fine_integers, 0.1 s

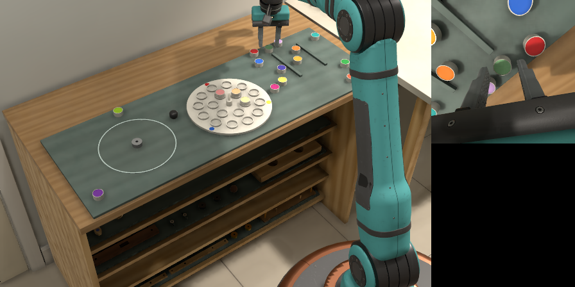R 832 -52 42, 0 0 -100, 35 94 0, 40. Camera -590 687 1123, 68 -26 -69, -38 -93 -2
83189,-5230,4201,-5539,-30907,-23,4024

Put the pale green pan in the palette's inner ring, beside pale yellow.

83171,-5257,3166,-5538,-30909,-27,4024
